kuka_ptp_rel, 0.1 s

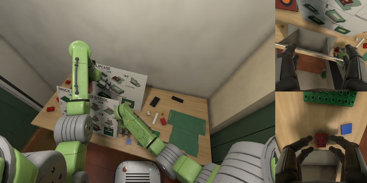R joints -43 -7 37 62 143 113 19, 371 77 38, 0 0 -100, -98 21 0, 45, tips 18 -31 146, 18 31 146, -18 30 147, -18 -30 146. L joints 5 -8 90 34 67 -156 151, 518 235 302, 0 0 -100, -1 -100 0, 126, tips 18 74 147, 18 -74 147, -18 -74 147, -18 74 147. Torso joints 823. Base. Head 0 55. Camera 104 1 859, 57 0 -82, 0 -100 0

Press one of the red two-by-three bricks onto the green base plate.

R: PTP_REL {A1 -0.01, A2 0.26, A3 -0.52, A4 -0.26, A5 0.38, A6 -0.75, A7 0.39}
L: PTP_REL {A1 -0.01, A2 -0.05, A3 0.05, A4 0.01, A5 0.01, A6 -0.01, A7 0.02}
